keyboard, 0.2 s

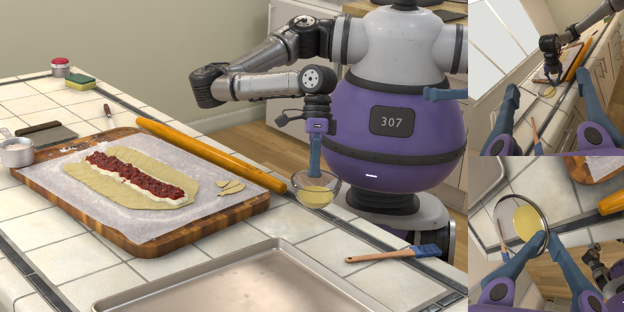R 198 699 1510, -2 93 -38, 5 38 92, 3. L 449 514 1529, -99 7 10, 12 29 95, 100. Camera 797, 1 40 92, 100 -2 0

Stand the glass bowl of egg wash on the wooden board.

R> a35 r2 s11 e3 x3
